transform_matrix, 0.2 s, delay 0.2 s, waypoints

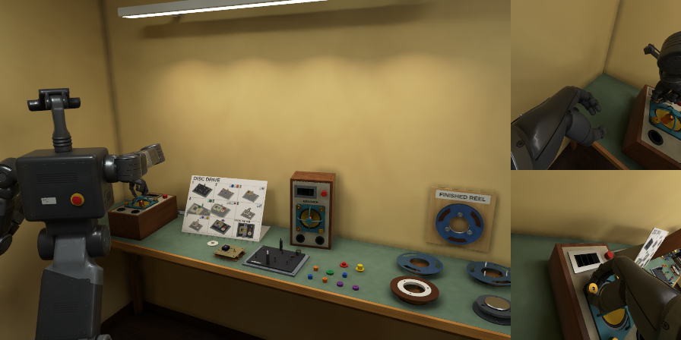R 558 -126 154, 1 0 -100, 26 -97 0, 14, tips 14 32 124, 24 62 125, 6 61 125, -10 43 56, -22 42 50. L 404 131 221, 25 -66 -71, -94 -35 0, 29, tips 15 -25 124, 24 -68 125, 6 -69 126, -10 -40 66, -21 -39 60. Base. Camera -1505 -610 836, 96 -7 -26, -8 -100 -2
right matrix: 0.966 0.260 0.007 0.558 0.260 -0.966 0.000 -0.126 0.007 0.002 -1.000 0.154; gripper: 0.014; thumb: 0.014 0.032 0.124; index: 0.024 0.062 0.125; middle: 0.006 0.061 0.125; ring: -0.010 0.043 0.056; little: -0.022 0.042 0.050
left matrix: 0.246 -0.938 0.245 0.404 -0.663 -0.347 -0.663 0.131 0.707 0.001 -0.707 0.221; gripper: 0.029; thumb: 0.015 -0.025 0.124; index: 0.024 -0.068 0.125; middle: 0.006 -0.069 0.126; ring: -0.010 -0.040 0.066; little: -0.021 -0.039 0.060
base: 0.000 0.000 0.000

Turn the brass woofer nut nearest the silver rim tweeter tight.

right matrix: 0.913 0.409 0.005 0.558 0.409 -0.913 -0.001 -0.125 0.004 0.003 -1.000 0.160; gripper: 0.017; thumb: 0.014 0.031 0.124; index: 0.024 0.063 0.125; middle: 0.006 0.062 0.125; little: -0.021 0.041 0.051
left matrix: 0.248 -0.937 0.246 0.403 -0.661 -0.349 -0.664 0.131 0.708 0.002 -0.706 0.221; thumb: 0.015 -0.024 0.124
